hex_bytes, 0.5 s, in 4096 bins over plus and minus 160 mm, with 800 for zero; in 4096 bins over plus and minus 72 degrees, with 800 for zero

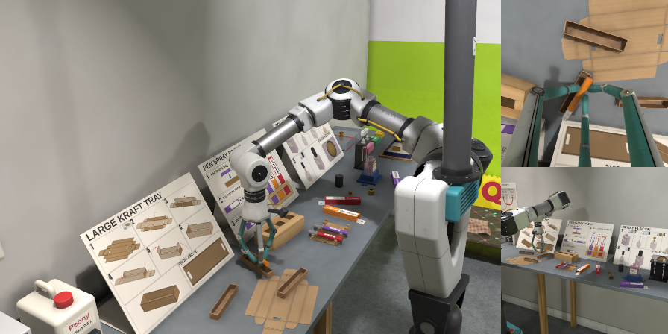R -15 770 1124, 1 100 0, -78 1 -63, 15, tips 0 -17 199, 11 7 198, -10 7 198. Base. Camera 1621, -2 39 92, 100 5 0

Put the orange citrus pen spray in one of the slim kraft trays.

7FB80A802800800800FEA8008008008008008008008008008007FC800
